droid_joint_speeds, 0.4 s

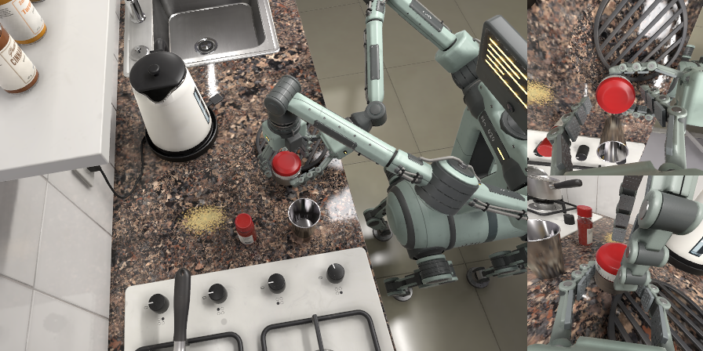R joints 128 33 -118 124 -141 60 102, 622 -22 58, 90 23 -38, 24 -97 0, 71. L joints 124 -1 -112 43 -51 101 -27, 633 -19 100, 0 0 -100, -93 -37 0, 91. Torso joints 232. Camera 700 476 940, -1 -49 -87, -99 15 -7

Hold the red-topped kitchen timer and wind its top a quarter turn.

[0.00, 0.00, 0.00, 0.00, -0.01, 0.00, 0.00, 0.47, 0.02, -0.03, 0.01, -0.09, 0.00, 0.06, -0.04, 0.21, 0.000]
